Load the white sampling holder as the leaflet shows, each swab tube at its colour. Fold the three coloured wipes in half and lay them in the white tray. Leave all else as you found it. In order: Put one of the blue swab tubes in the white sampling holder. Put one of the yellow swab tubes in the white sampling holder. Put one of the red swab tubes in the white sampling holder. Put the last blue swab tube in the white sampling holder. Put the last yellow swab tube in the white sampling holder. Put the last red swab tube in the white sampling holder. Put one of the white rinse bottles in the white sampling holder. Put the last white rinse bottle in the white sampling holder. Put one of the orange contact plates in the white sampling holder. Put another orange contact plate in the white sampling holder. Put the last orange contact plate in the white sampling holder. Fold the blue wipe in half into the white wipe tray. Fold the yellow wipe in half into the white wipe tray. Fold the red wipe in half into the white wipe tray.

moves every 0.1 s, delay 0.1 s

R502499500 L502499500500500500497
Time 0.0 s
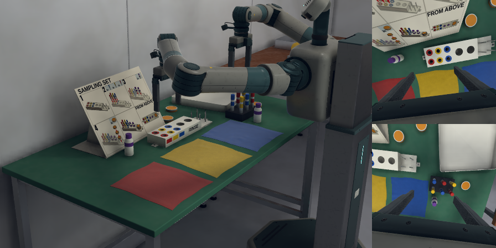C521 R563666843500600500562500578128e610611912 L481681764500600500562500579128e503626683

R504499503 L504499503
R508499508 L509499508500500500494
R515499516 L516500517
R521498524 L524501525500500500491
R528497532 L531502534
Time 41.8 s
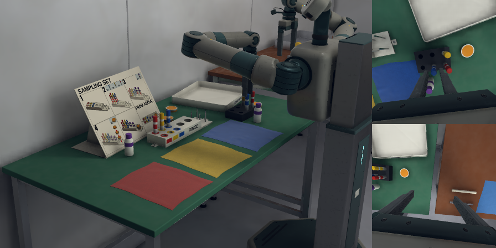C521 R631661920500600500562500579128e707630929 L574697849500600500562500578036e509622795

L500520498e500509502
L500511498e500506501
hold
hold
hold
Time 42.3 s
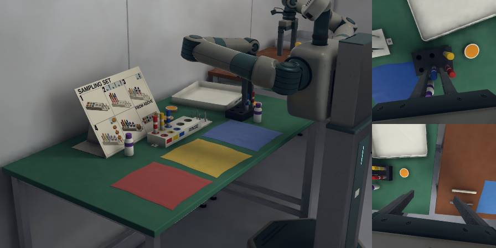C521 R631661920500600500562500579128e707630929 L574703849500600500562500578036e509626795

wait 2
L501499499500500500494
hold
L500499499500500500494
L500499499
L500499499500500500494
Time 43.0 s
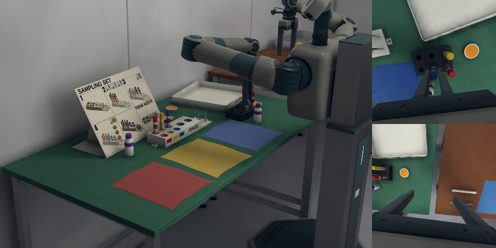C521 R631661920500600500562500579128e707630929 L574703849500600500562500578025e509626796

hold
L500499499500500500494
hold
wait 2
L500500498501500500494
L500498498
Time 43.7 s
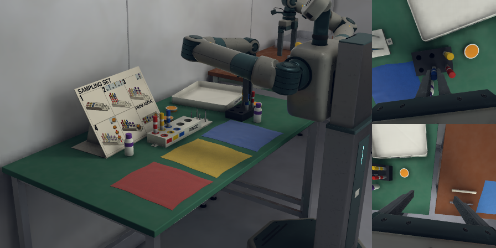C521 R631661920500600500562500579128e707630929 L574703849500600499562500578018e509626796

L501493499
L501485499
L501473499
L500463499
L500456498
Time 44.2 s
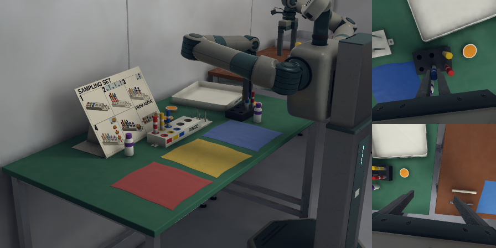C521 R631661920500600500562500579128e707630929 L574699849500600500562500578018e509624795

L500453498
L500452498
L499452498
L494457494
L487465488
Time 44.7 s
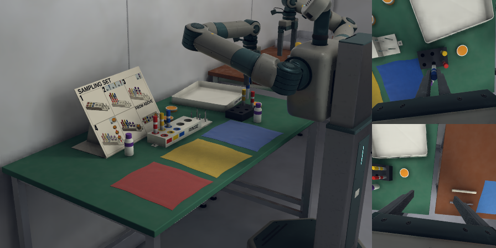C521 R631661920500600500562500579128e707630929 L574680849500600500562500578018e510612792

L477477479
L469488472
L460495465
L454498460e474506447
L450499457e474507440
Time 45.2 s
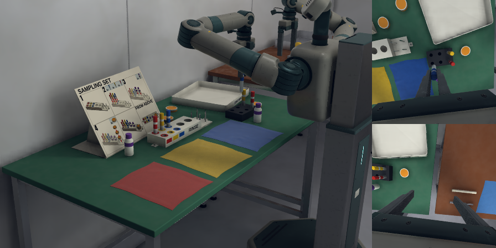C521 R631661920500600500562500579128e707630929 L564671841500600501562499578018e504609780

L449500455
L448500455
L448500455
L447499455
L448499455
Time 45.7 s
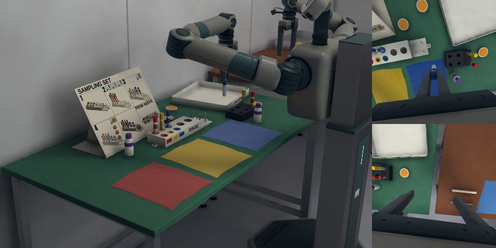C521 R631661920500600500562500579128e707630929 L542671823501600501562499578018e494613753

L448499455
L448499455
L447499455
L447500454e504512443
L448500455
